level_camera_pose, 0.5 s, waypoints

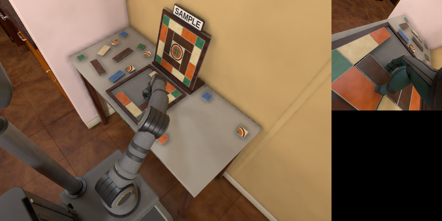R -78 931 684, 15 98 -14, -65 20 73, 47, tips 12 9 105, 18 68 105, 3 68 106. Base. Camera 960, 1 83 56, 100 -1 0
R481733421515598486435520573047t500500500i500500500m500500500 B500500500

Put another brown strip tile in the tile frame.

R482733420515598486435520573055t500496500i500504500m500504500 B500499500
